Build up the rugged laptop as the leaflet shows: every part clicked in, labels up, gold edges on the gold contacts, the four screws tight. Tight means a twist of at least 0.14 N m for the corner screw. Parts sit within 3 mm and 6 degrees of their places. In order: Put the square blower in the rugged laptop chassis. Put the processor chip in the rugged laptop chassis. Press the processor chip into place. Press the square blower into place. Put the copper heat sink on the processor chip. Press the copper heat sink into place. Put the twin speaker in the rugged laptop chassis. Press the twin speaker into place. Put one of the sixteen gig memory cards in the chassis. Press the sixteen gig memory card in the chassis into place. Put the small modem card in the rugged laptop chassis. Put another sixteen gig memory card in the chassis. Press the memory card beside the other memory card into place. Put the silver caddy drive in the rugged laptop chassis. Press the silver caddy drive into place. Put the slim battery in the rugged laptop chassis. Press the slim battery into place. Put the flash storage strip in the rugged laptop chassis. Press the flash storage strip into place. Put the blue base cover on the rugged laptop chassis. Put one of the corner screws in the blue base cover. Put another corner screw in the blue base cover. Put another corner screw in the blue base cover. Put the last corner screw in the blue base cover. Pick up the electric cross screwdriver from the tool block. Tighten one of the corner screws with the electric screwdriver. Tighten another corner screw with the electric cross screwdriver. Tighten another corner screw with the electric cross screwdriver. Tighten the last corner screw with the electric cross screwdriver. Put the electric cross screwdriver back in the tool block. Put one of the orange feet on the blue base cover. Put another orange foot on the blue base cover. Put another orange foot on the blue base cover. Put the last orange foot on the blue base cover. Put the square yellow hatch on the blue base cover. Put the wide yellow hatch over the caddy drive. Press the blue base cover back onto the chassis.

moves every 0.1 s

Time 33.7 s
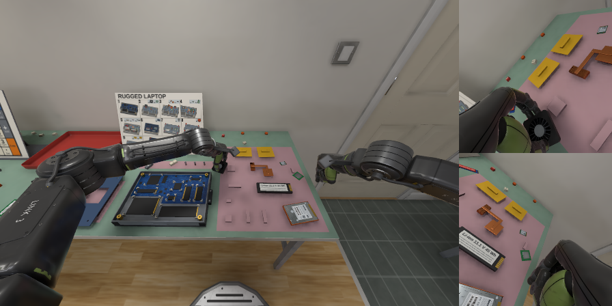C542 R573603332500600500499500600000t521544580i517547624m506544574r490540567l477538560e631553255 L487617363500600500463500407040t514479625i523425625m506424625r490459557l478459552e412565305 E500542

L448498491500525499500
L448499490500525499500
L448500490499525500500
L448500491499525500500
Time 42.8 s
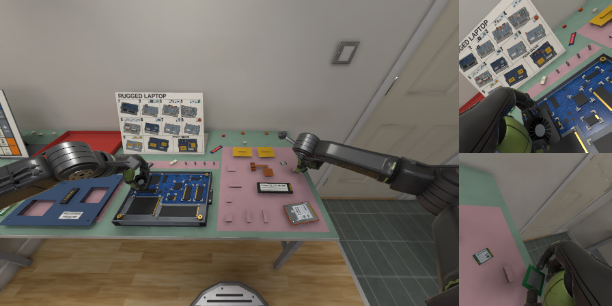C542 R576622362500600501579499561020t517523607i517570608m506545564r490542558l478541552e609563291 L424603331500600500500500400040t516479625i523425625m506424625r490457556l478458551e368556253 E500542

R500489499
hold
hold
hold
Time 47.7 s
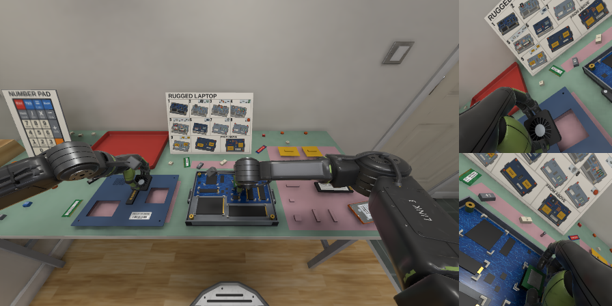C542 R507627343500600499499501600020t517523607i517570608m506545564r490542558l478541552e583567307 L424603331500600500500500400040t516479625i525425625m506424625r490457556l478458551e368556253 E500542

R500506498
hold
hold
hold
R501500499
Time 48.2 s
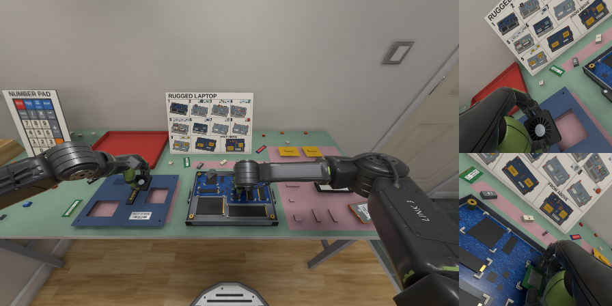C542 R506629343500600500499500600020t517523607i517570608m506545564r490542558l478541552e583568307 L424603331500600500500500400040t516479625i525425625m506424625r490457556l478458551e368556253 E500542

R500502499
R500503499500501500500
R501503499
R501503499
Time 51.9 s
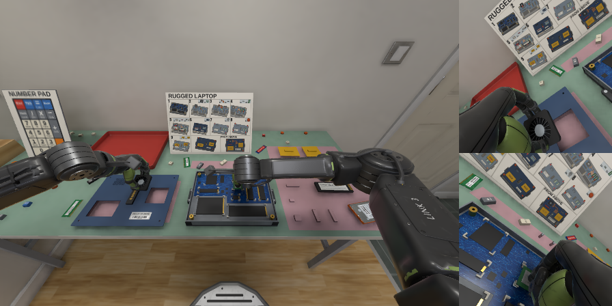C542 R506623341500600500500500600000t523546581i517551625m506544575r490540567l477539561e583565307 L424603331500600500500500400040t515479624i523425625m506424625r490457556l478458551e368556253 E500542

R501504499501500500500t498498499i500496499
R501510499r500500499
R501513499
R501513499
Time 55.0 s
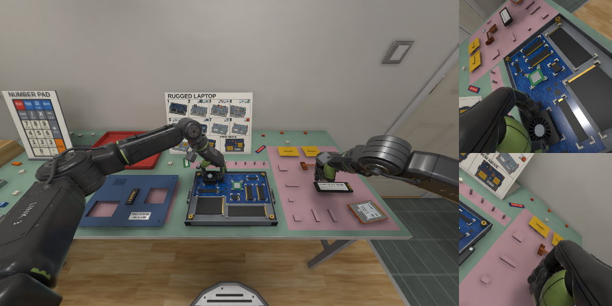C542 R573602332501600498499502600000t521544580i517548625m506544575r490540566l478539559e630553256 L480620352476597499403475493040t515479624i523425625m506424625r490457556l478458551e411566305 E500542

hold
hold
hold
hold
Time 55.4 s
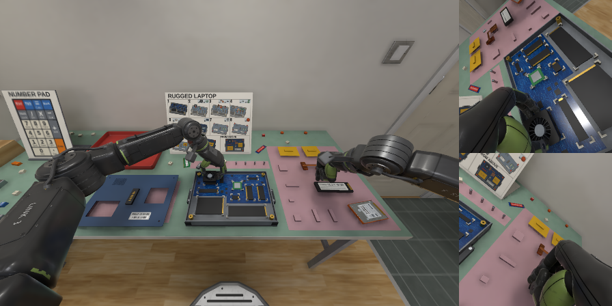C542 R573602332501600497499503600000t521544580i517548625m506544575r490540566l478539559e630553256 L480621352476597499403476493040t515479624i523425625m506424625r490457556l478458551e411566304 E500542

hold
R498499499
L498499499
hold
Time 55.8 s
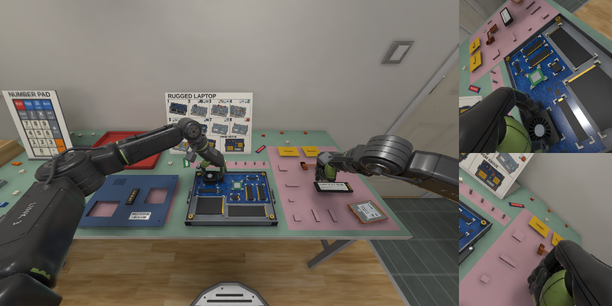C542 R573602332501600498499503600000t521544580i517548625m506544575r490540566l478539559e630553256 L480620352476597499403476493040t515479624i523425625m506424625r490457556l478458551e411566304 E500542

hold
hold
L501501499
L502503499
L501504499
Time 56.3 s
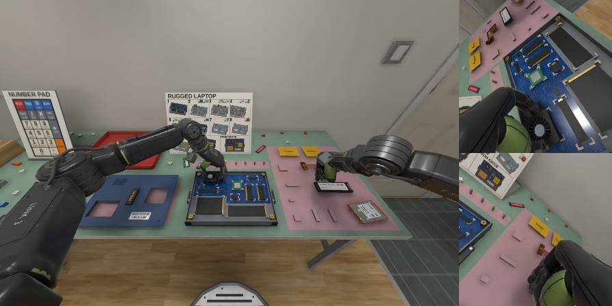C542 R573602332501600498499503600000t521544580i517548625m506544575r490540566l478539559e630553256 L480621352476597499403476493040t515479624i523425625m506424625r490457556l478458551e412567304 E500542

L501503499
R499498499
hold
L499499500
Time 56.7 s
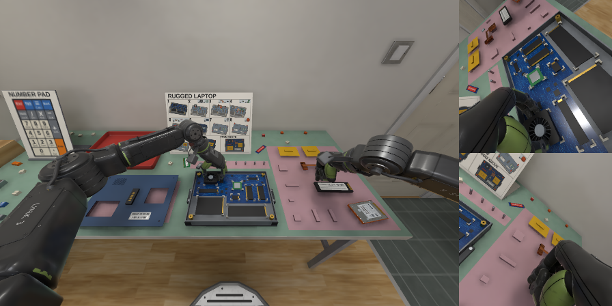C542 R573602332501600497499503600000t521544580i517548625m506544575r490540566l478539559e630553256 L481622351476597499403476493040t515479624i523425625m506424625r490457556l478458551e412567304 E500542

hold
Lt505457482i498522494m500521493
L499501499
L499503499
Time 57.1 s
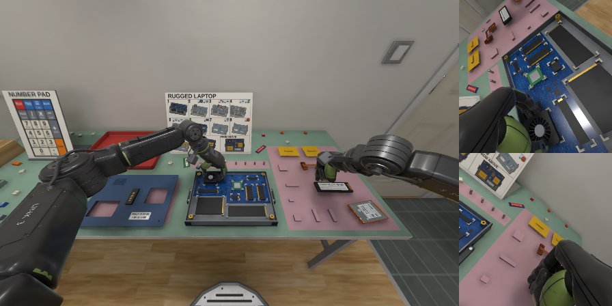C542 R573602332501600498499502600000t521544580i517548625m506544575r490540566l478539559e630553256 L481623352476597499403476493039t514479624i524425625m507424625r490457556l478458551e412567304 E500542

L498504499
L499504499
L499504499
L498505499
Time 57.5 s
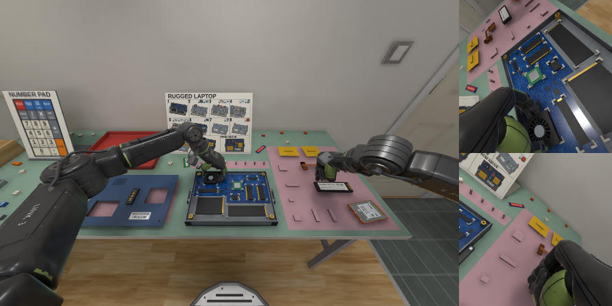C542 R573601332501600498499502600000t521544580i517548625m506544575r490540566l478539559e630553257 L481624352476597499403476493039t513480625i524426625m507424625r490457556l478458551e412568305 E500542

L498505499
hold
hold
L499499499t503476494i499510498m499510497
Lt500499500i500500501m500500501
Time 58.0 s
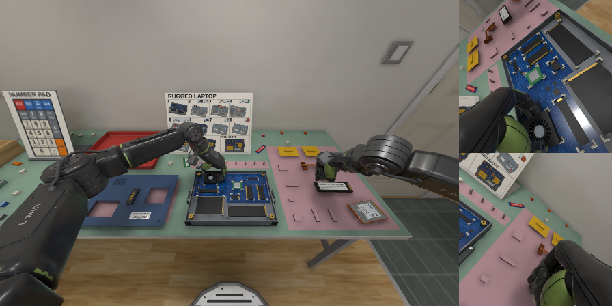C542 R573602332501600497499503600000t521544580i517548625m506544575r490540566l478539559e630553257 L481624352476597499403476493040t513480625i524426625m507424625r490457556l478458551e412568305 E500542

L500499499t500502500i500498500m500498500
Lt500504499i500495500m500496500
Lt501513499i500489500m500489500r500501502l500501501
Lt502514499i500483500m500483500r500502504l501503503
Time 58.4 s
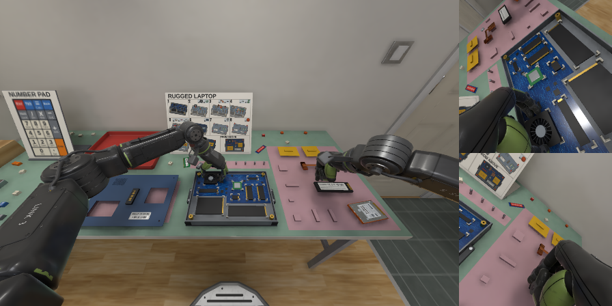C542 R573602332501600498499502600000t521544580i517548625m506544575r490540566l478539559e630553256 L481624352476597499403476493053t513489624i524421625m507420624r490458557l478459551e413568305 E500542

Lt502508500i499481500m499482500r500501503l501502505
Lt501500500i499482499m499483500r500501506
L502498499i500482498m499485500l500500502
L502495500500500499500i500482498m500486500r500501505l500500502
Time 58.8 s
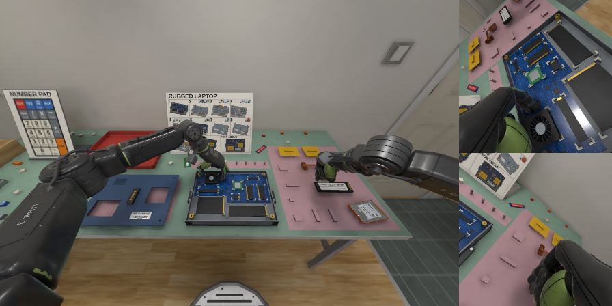C542 R573601332501600498499502600000t521544580i517548625m506544575r490540566l478539559e631553257 L481623352476597499403476493072t514493624i523406624m506405624r490459564l479461556e412568305 E500542

L499495500500500494500m500490500r500500502
L493494499500499488500t501499500i500506501m500497500r500500502l500500502
L489494499500499484500i500514502m500510501
L489495500501500485500i501514501m500515501l500500502
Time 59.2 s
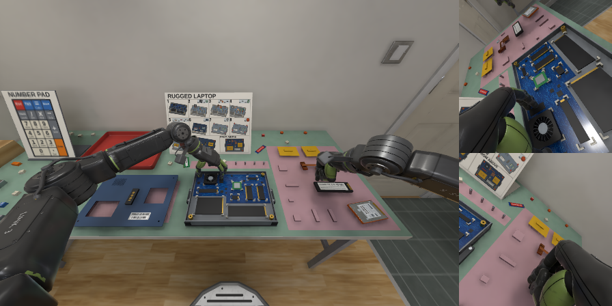C542 R573602332501600498499503600000t521544580i517548625m506544575r490540566l478539559e630553256 L478621352494600499401494492069t515492624i523410625m506405625r490460566l478461558e406571301 E500542

L493498499501500491500m500513501
L498499499i500503500
hold
hold
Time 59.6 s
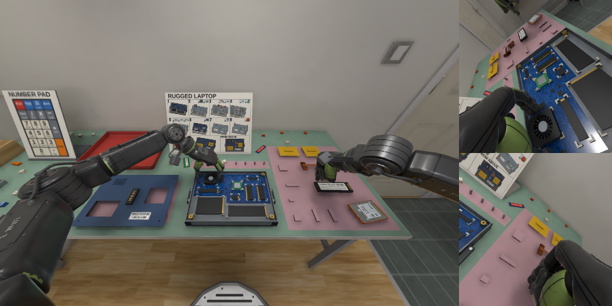C542 R573602332501600498499503600000t521544580i517548625m506544575r490540566l478539559e630553256 L478620352499600500400499492061t516491624i524415625m506414626r490460566l478461559e403573298 E500542

hold
Lt515492501i501490499m500496501r500501501
Lt543469494i502472494m500484501r499500517l501502505
Lt553445478i502458485m500460496r496473548l497493529
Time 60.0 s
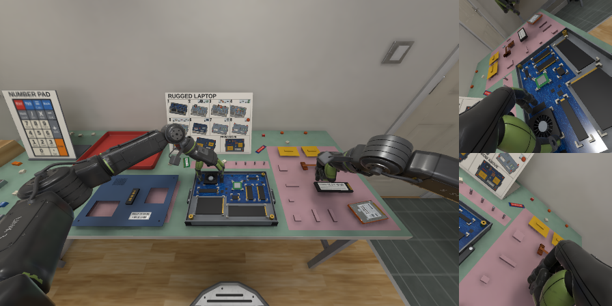C542 R573602332501600498499503600000t521544580i517548625m506544575r490540566l478539559e630553256 L478620352499600500400499492060t546474623i525396622m506403627r490461577l479462563e403573298 E500542

Lt536430460i502455475m499447484r493421546l487457544
Lt498433456i501470478m498457481r493403514l477425524
Lt485458471r496425483l484430499
Lt488481486i500497497m499490491r500476488l496458483
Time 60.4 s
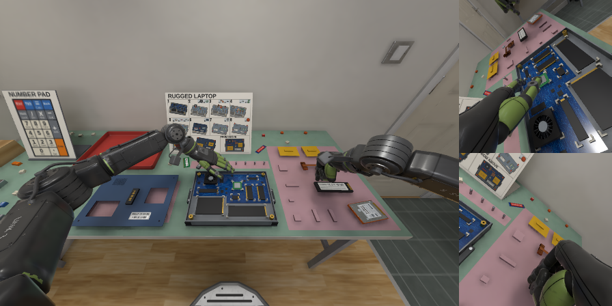C542 R573602332501600497499503600000t521544580i517548625m506544575r490540566l478539559e630553256 L478620352499600500400499492030t561400577i526358598m504353609r482362604l459388594e403573298 E500542

Lt495498500i496510511m500502501r501497497l501487491
Lt497513509i491539527m499537517r501521512l501503502
Lt489528513i491571528m500587506r504569510l506540515
Lt478540507i495576514m502593469r506591476l515573496
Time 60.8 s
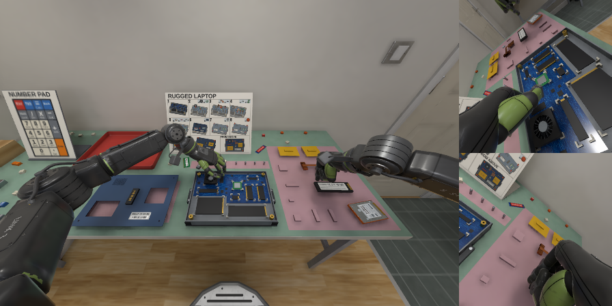C542 R573602332501600498499503600000t521544580i517548625m506544575r490540566l478539559e630553256 L478620352499600500400499492000t551417588i517411628m503418622r486412619l465407603e403573298 E500542

Lt468544495i499550502m503561453r506569451l516569467
Lt476531493r503527454l504537459
Lt486517497i500506499l505509476
Lt496504498i500503499m500501494r500500494l504500494
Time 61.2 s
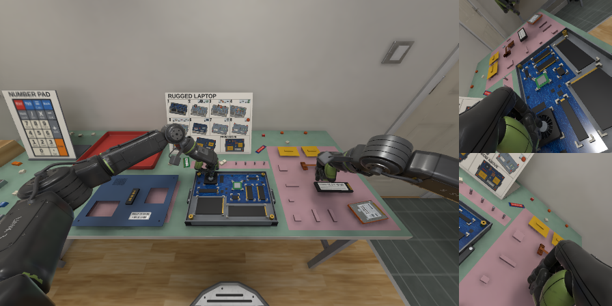C542 R573602332501600498499503600000t521544580i517548625m506544575r490540566l478539559e630553256 L478620352499600500400499492000t523454582i517446626m506456578r490460568l476462563e403573298 E500542

L499500499t498502498i501506498r500500498l502500496
L499504499
L499509499i500501500
L499513499t499500500
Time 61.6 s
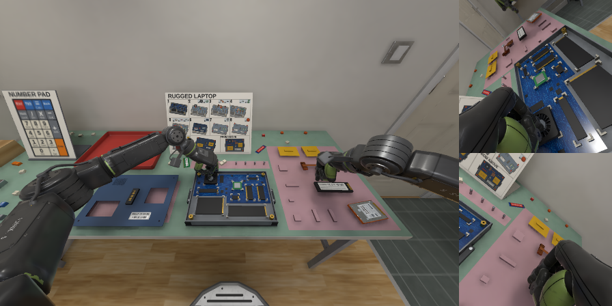C542 R573602332501600498499502600000t521544580i517548625m506544575r490540566l478539559e630553256 L478623352499600500400499492000t522456580i518454624m506457575r490460566l478461560e403574298 E500542

L499513499i499498501
L498517499i499497501
L497518499
L494519498
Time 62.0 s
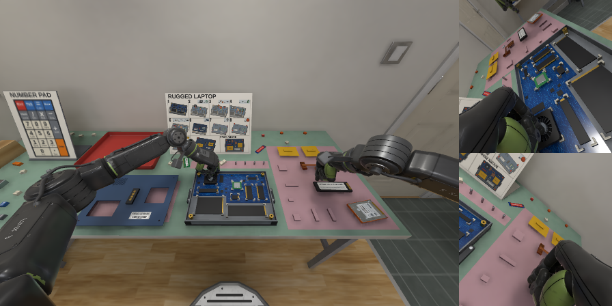C542 R573602332501600498499502600000t521544580i517548625m506544575r490540566l478539559e630553257 L479624353500600501400501492000t521456580i518459622m506457575r490460566l478461560e404575299 E500542

L494520498
hold
Li498492503
Li498490504
Li498489504
Li498488504
Rt499500508i499508503m500500504 Li498487504
Rt498491529i500526504m499503521 Li497486505
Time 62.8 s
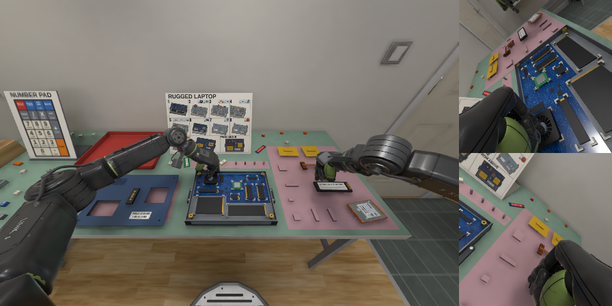C542 R573601332501600498499502600000t521544586i517553626m506543578r490540566l478539559e630553258 L479624354500600501400500491000t521457581i518459622m506457575r490460566l478461560e404575300 E500542

Rt495467542i502539503m499525542 Li497485505
Rt495449533i504544499m500549543l501500500
Rt497455514i503535496m501557527 Li497483505
Rt499473499i505522495m501536507 Li497482505
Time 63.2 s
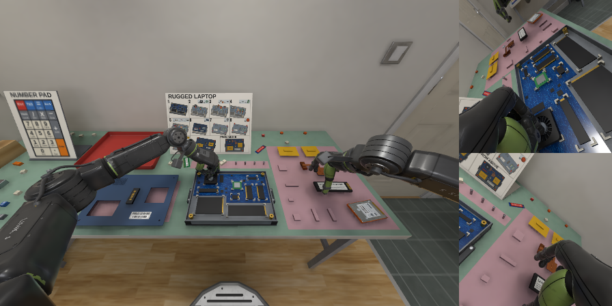C542 R573601332501600498499502600089t516494625i520600626m506596626r490540566l478539559e630553258 L479624354500600501400500491000t521456580i518459622m506457575r490460566l478461560e404575300 E500542

Rm501518500 Li497481505
Li497480505
Rt499500500i501500500m500499500
R505504512t499517501i500484501m500488500 L496514498498496501500
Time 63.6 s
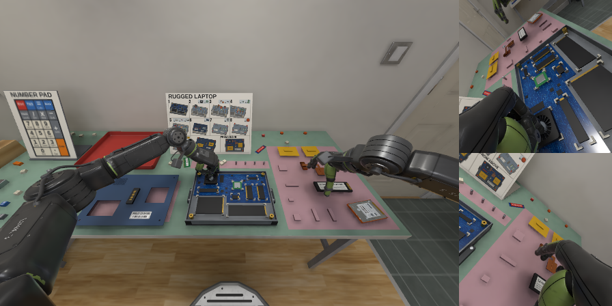C542 R573601333501600498499502600096t515489623i524605624m506603625r490540566l478539559e630553258 L479623354500600501400500491000t521457580i518457623m506457575r490460566l478461560e404575300 E500542

R513511529500500500500 L496503499498490501500i496480505
R518515540t500514500i500487500m500488500 L494492498499484501500i496479505
R520515541501499500500t500513500i500488500m500488500 L491480496501480501500i496479504
R520514539t500515500i500487500m500488500 L480475491501477501500i499497501
